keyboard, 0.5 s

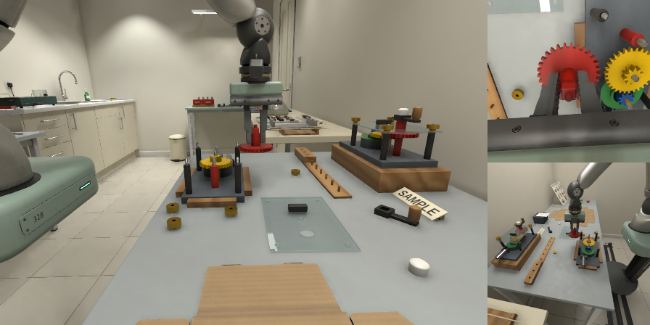R 26 105 574, 1 100 1, -100 1 -7, 21. Base. Camera 1029, 0 28 96, 100 1 0

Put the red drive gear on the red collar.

> a82 r10 s29 q1 x21
